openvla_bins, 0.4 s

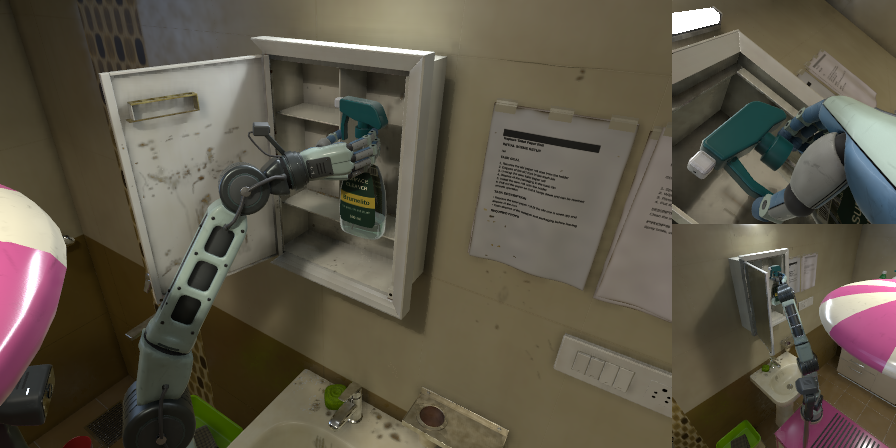R 36 -154 777, 53 -56 64, 83 18 -53, 55, tips 10 2 104, 17 71 105, 3 69 105, -10 72 102, -23 70 92. Camera 1084, 0 -87 -49

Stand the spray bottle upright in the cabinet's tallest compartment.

154 112 160 130 129 127 127 128 128 128 128 128 128 128 128 128 128 128 128 128 129 128
